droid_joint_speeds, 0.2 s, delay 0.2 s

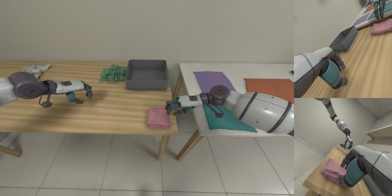R joints 72 64 -67 108 138 -45 -85, 578 -150 850, 2 52 -85, 3 85 52, 31, tips 21 33 153, 30 84 154, 6 84 154. L joints 114 83 -105 119 76 -30 -2, 637 364 905, 17 0 -98, -75 64 -13, 31, tips 22 -33 153, 30 -84 154, 6 -84 154. Torso joints 441. Base. Head 0 49. Camera 213 0 1393, 66 0 -75, 0 -100 0

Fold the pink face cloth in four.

[0.00, 0.00, 0.01, 0.01, -0.01, 0.00, 0.02, 0.74, 0.000, 0.000, 0.000, 0.000, 0.000, 0.000, 0.000, 0.000, 0.000, 0.00, 0.00, 0.00, 0.00, 0.00, 0.00, 0.00, 0.74, 0.000, 0.000, 0.000, 0.000, 0.000, 0.000, 0.000, 0.000, 0.000, 0.000, 0.000, 0.000, 0.00, 0.00, 0.00]
